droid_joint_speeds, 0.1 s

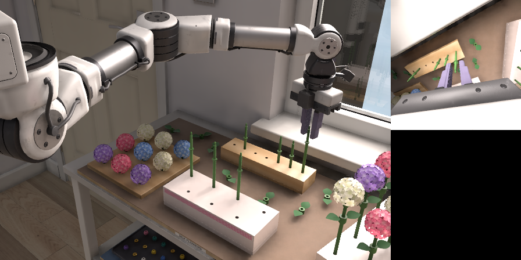R joints -28 98 96 70 81 87 139, 867 -66 924, 0 1 -100, 0 -100 -1, 18. Torso joints 640. Base. Camera 120 -595 1408, 53 70 -48, 80 -60 0

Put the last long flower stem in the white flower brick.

[0.00, -0.05, 0.04, 0.01, 0.04, -0.06, -0.01, 0.84, 0.000, 0.000, 0.000, 0.00]
